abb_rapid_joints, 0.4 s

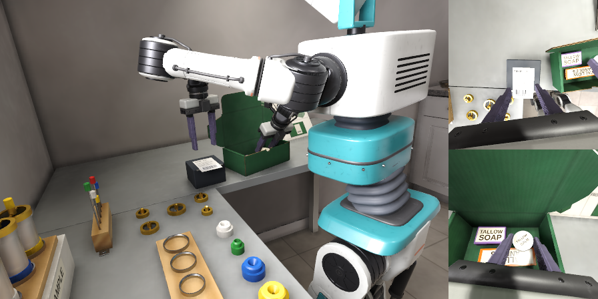R joints 90 18 -114 114 -137 85 -60, 490 -76 50, 62 -13 -77, -21 -98 -1, 54. L joints 110 43 -110 97 -76 82 -134, 484 222 153, 0 0 -100, -7 -100 0, 64. Torso joints 398. Base. Camera -322 711 441, 77 -55 -32, -60 -79 -9
T_ROB_R: MoveAbsJ [90.1,18.0,-114.2,114.5,-137.4,85.2,-60.3], vmax, fine, tool0;
T_ROB_R: g_MoveTo 54.4;
T_ROB_L: MoveAbsJ [109.8,42.9,-110.1,96.5,-76.3,82.3,-134.0], vmax, fine, tool0;
T_ROB_L: g_MoveTo 64.5;
Set_torso [397.5];
Set_base [0.0,0.0,0.0];

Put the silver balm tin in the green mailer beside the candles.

T_ROB_R: MoveAbsJ [87.7,18.2,-116.3,109.0,-140.3,80.2,-62.3], vmax, fine, tool0;
T_ROB_R: g_MoveTo 65.9;
